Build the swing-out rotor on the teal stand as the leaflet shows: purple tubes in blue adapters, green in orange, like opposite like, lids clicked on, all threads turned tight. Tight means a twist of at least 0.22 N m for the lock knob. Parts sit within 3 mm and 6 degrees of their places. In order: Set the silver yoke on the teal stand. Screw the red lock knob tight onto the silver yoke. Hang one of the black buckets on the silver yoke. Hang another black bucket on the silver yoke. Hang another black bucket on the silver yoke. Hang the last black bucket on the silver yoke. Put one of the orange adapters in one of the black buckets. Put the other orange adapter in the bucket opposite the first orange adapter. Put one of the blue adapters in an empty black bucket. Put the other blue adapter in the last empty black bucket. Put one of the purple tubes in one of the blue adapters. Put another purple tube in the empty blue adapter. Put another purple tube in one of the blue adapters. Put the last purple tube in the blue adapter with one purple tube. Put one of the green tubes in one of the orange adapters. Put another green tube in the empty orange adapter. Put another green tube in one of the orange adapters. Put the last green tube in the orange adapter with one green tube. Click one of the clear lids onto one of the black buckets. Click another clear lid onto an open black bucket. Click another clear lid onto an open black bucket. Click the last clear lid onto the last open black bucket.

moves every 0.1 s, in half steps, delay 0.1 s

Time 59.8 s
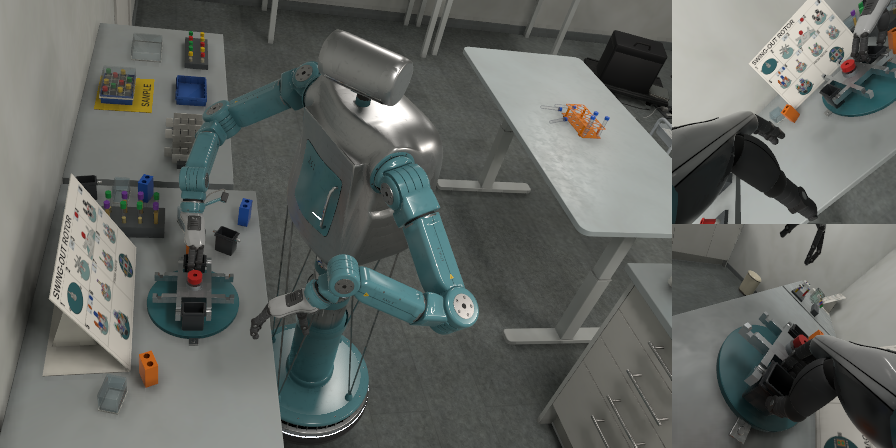C539 R459809567499600492513492401032t515523624i521570625m504570625e462758666 L517776489500600500599500515096t515510624i521398625m504397625e610750495

Rt500499500i500502500m500502500
Rt500499500i500502500m500503500
Rt500498500i500502500m500503500
Rt500494500i500507500m500508500
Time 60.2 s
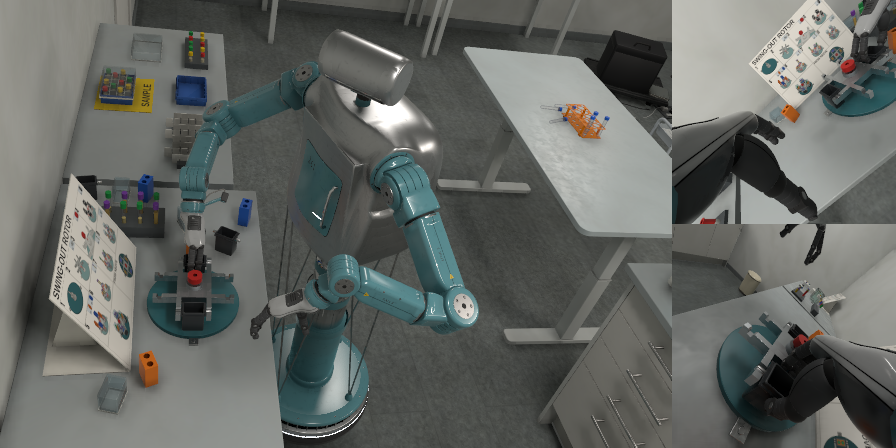C539 R459809568499600492513492401038t515520624i522573625m504572625e462758666 L517776489500600500599500515096t515510624i521398625m504397625e610750495

Rt500493500m500509500
Rt500496500i500504500m500509500
Rm500509500
R501486498
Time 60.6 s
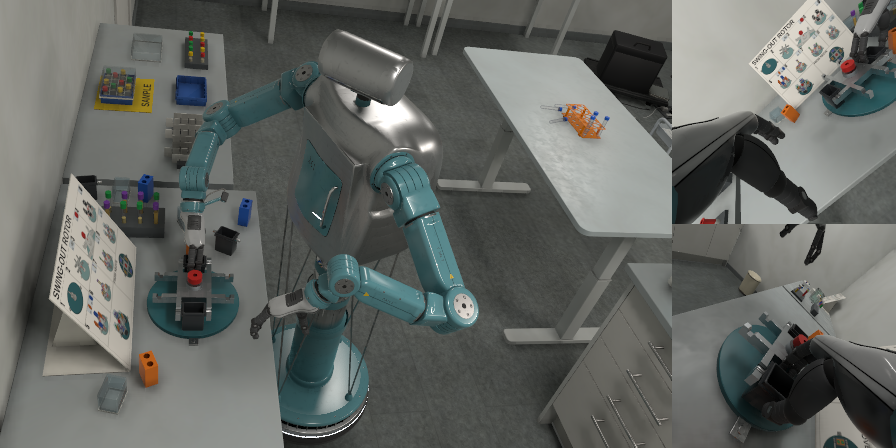C539 R459808568499600492513492401049t515514624i522579625m504577625e462758666 L517776489500600500599500515096t515510624i521398625m504397625e610750495

R498460499t501501500m500508501
R487438507500512497500t501497500i500503500m500507500
R469428524501528493500m501500500
R447438542501546488500t500497500m500498500
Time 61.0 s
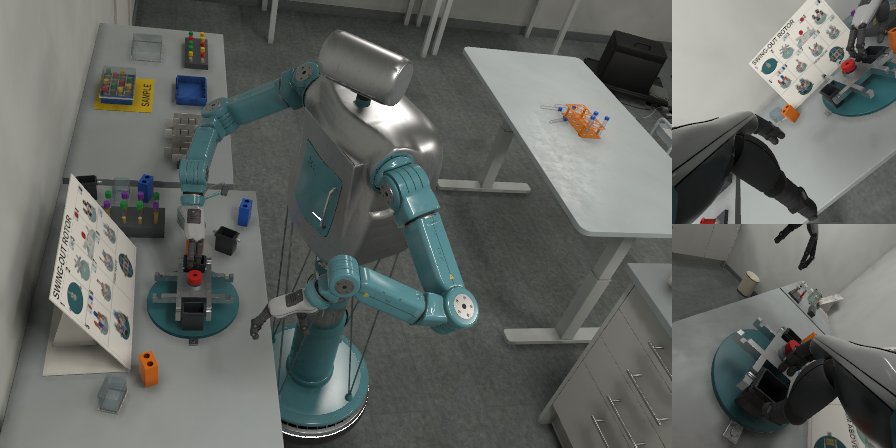C539 R457799569500600491507491401055t515513624i522580625m504586625e459754669 L517776489500600500599500515096t515510624i521398625m504397625e610750495

R433462554501560486500m500496500
R425482561499568484500
R422488561498570483500
R421492563495570484500
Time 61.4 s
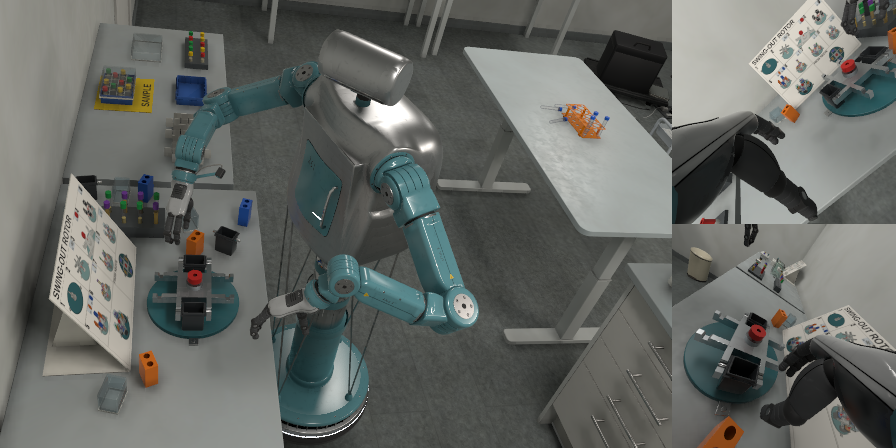C539 R445792578506599490470493405056t515511624i522582625m504583625e460752678 L517776489500600500599500515096t515510624i521398625m504397625e610750495

R421492563493570487500
R424492562491570488500e513492543
R424492562490570487500
R424492562487570490500
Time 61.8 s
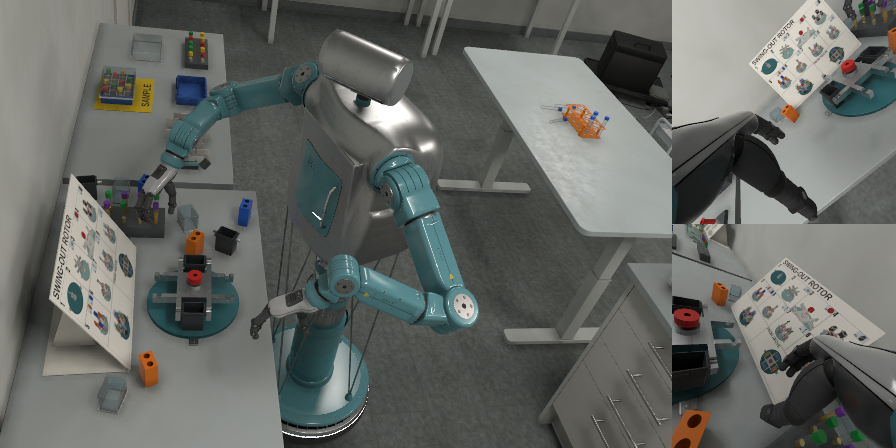C539 R429790591510598481427494432056t515511624i522582625m504582625e463751687 L517776489500600500599500515096t515510624i521398625m504397625e610750495

R425494564486570492500
R427494565485570493500
R427494562485570496500
R427496562485570496500
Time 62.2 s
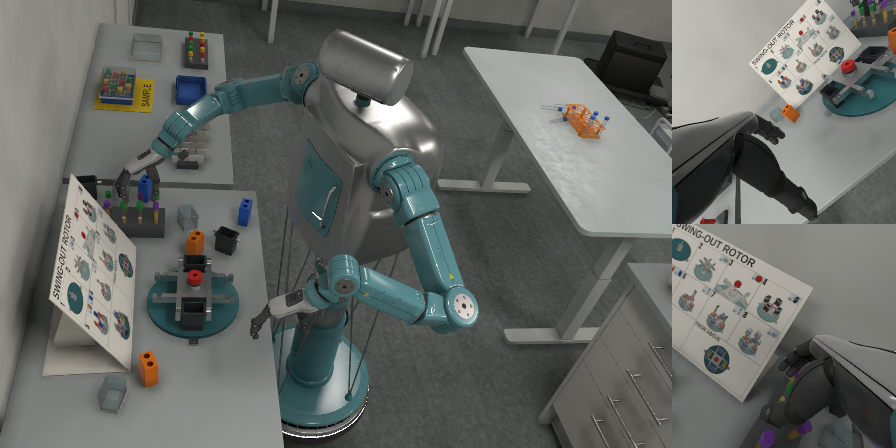C539 R413788604504595468403496477056t515511624i522582625m504582625e466752692 L517776489500600500599500515096t515510624i521398625m504397625e610750495

R428498561484570498500
R428498561484570501500
R429496559485570503500e499514479
R429498559485570506500e495514471
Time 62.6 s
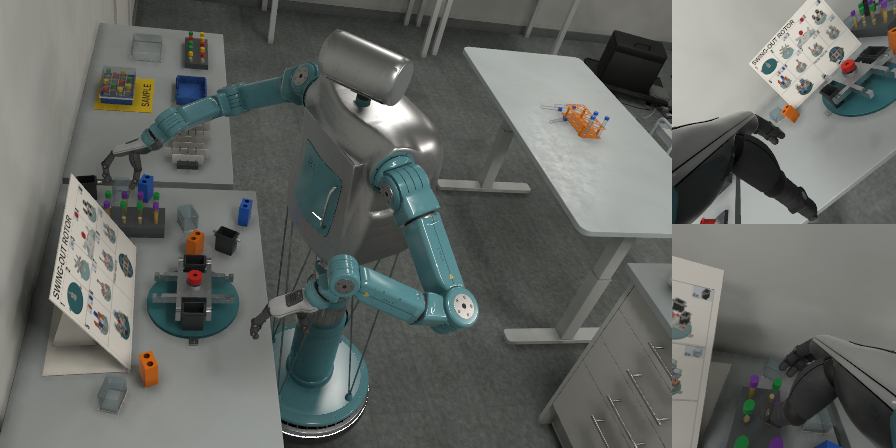C539 R397787617486590459404498528056t515511624i522582625m504582625e467755691 L517776489500600500599500515096t515510624i521398625m504397625e610750495

R429498559487570510500e492514461
R430502557487570510500e488514450
R430504555489570511500e484512439
R434526550491566511500e484510432
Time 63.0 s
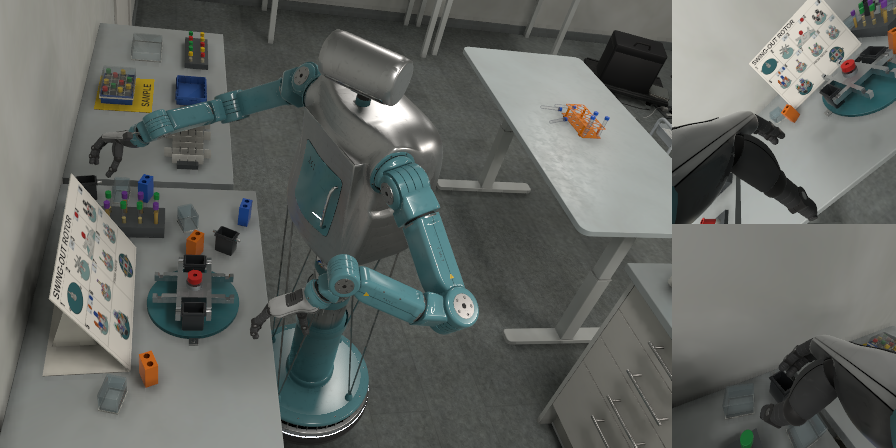C539 R381786630461584463430499571056t515511624i522582625m504582625e466757684 L517776489500600500599500515096t515510624i521398625m504397625e610750495

R444554540494556511500
R461570528495538509500
R480570513498520506500
R493554502
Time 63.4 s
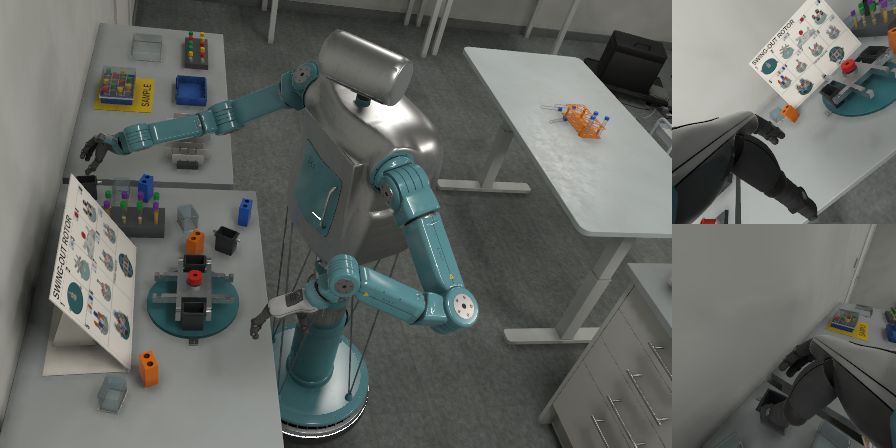C539 R368797641443579478465500594056t515511624i522582625m504582625e464760669 L517776489500600500599500515096t515510624i521398625m504397625e610750495

R500530497
R501512498
R501504498
hold
